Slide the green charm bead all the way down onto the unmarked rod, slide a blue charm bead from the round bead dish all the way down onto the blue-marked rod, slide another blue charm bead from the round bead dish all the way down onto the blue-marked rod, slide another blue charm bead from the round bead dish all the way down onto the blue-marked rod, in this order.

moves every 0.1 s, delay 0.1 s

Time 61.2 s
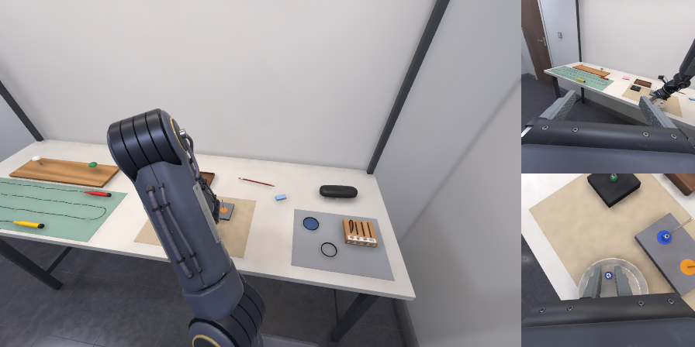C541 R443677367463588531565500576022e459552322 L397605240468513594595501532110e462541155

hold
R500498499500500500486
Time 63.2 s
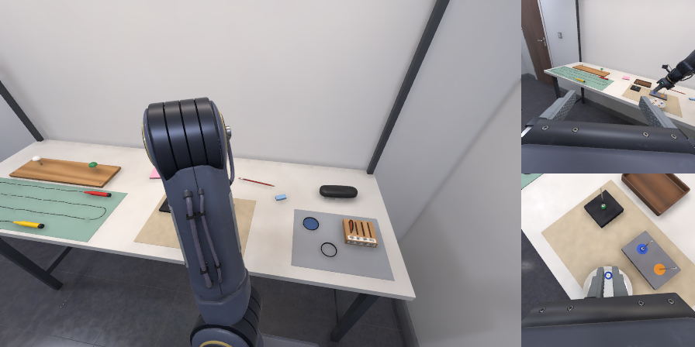C541 R444659373466588534571500570013e478542311 L397605240468513594595501532110e462541155

R509492545500523500500
R510498541501521500500
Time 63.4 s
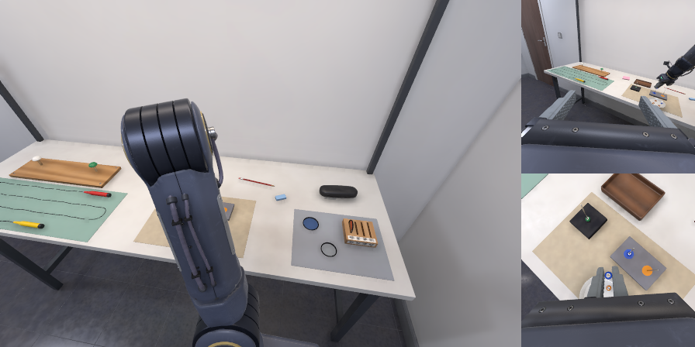C541 R446655381472588539582500558013e471543310 L397605241468513594595501532110e462541155

R508500531501517500500
R506504521501511501500
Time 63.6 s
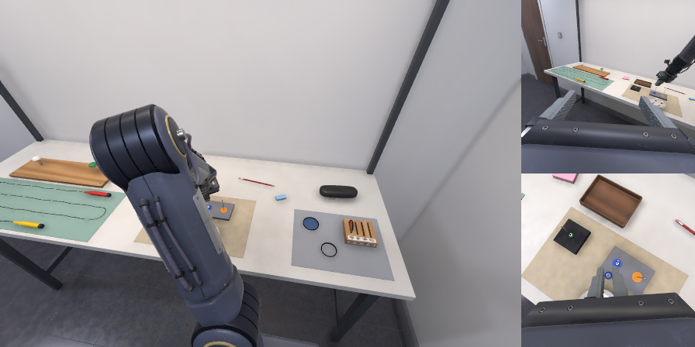C541 R448655390479588543590500544013e461546311 L397605240468513594595501532110e462541155

R503511513500505501500
R502510506
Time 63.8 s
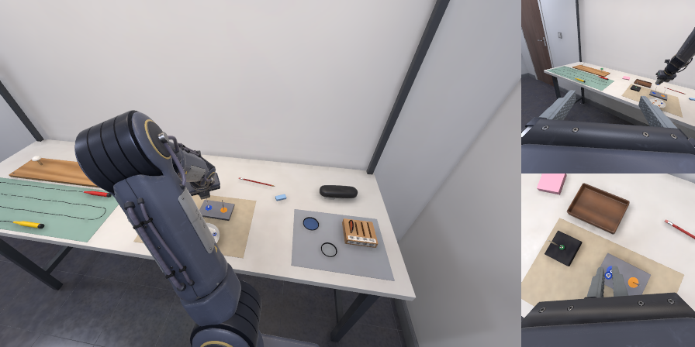C541 R449656395483587545594500535013e456549314 L397605240468513594595501532110e462541155

R501504501
R501500499
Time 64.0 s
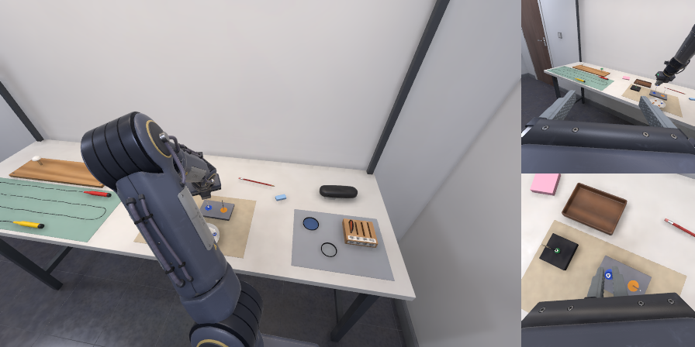C541 R449659397483588545594501534013e455551316 L397605240468513594595501532110e462541155

hold
hold
